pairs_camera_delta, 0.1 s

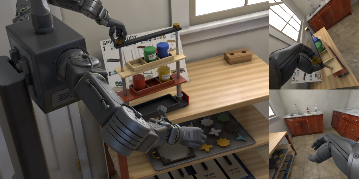R 193 153 1497, 16 22 96, 99 0 -16, 24, tips 13 21 104, 18 58 106, 3 58 105, -11 58 103, -23 60 91. L -68 -206 1897, 8 85 52, -84 34 -43, 22, tips 12 -23 104, 18 -58 105, 3 -57 104, -11 -52 103, -23 -54 91. Base. Camera 1234, -9 -85 -52

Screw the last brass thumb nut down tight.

R: position x=+0 y=+0 z=+0 | L: position x=+0 y=+1 z=+0 rotation rx=+2.2 ry=+21.6 rz=+13.4 grip=-15 thumb thumb_x=+2 thumb_y=-21 thumb_z=-7 index index_x=-1 index_y=+15 index_z=-4 middle middle_x=+0 middle_y=+6 middle_z=-2 ring ring_x=+0 ring_y=+0 ring_z=+0 little little_x=+0 little_y=+0 little_z=+0 | base forward=+0 left=+0 turn_left=+0.0
